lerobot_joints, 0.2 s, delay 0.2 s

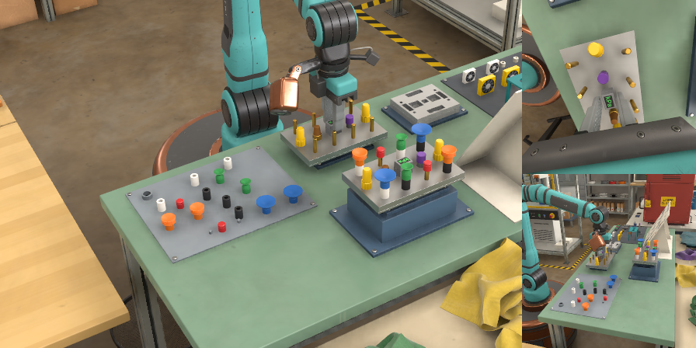R joints -15 -4 109 0 75 82, 588 140 64, 0 0 -100, 92 38 0, 26. Camera 2078 -114 1068, -80 5 -60, 11 99 -6
{"j1.pos": -14.8, "j2.pos": -4.4, "j3.pos": 108.7, "j4.pos": 0.1, "j5.pos": 75.4, "j6.pos": 82.4, "grip.pos": 24}

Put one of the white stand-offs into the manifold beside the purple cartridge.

{"j1.pos": -10.8, "j2.pos": -5.1, "j3.pos": 105.5, "j4.pos": 0.1, "j5.pos": 79.5, "j6.pos": 73.1, "grip.pos": 28}
